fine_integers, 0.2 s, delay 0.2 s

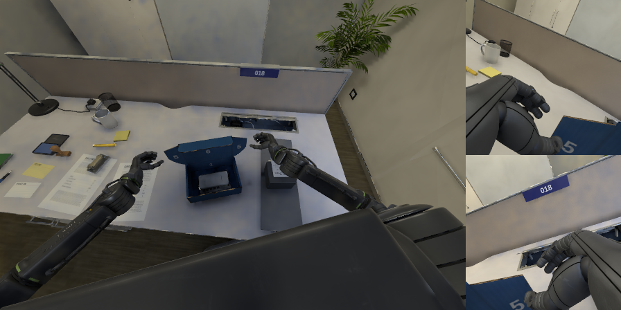R 495 -197 951, 54 70 -47, 79 -61 0, 33, tips 13 17 104, 18 62 105, 3 63 105, -10 63 102, -23 65 92. L 504 193 949, 50 -73 -47, -83 -55 -2, 33, tips 13 -16 104, 18 -62 105, 3 -63 105, -11 -63 102, -23 -65 92. Base. Camera 122 -16 1459, 54 -13 -83, -23 -97 0
49504,-19721,95117,-21216,-10453,-12724,3341,1272,1658,10417,1772,6235,10520,337,6282,10503,-1011,6342,10211,-2272,6462,9191,50434,19275,94878,20655,-11289,12560,3341,1285,-1644,10422,1785,-6220,10530,340,-6271,10530,-1071,-6345,10204,-2315,-6516,9158,0,0,0

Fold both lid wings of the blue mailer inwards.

49483,-19728,95121,-21200,-10450,-12730,3346,1288,1645,10415,1767,6212,10538,337,6300,10508,-1014,6323,10208,-2272,6503,9195,50817,19303,94958,20568,-11121,12405,3331,1297,-1589,10427,1790,-6230,10528,336,-6285,10534,-1073,-6328,10200,-2308,-6511,9159,0,-4,-2
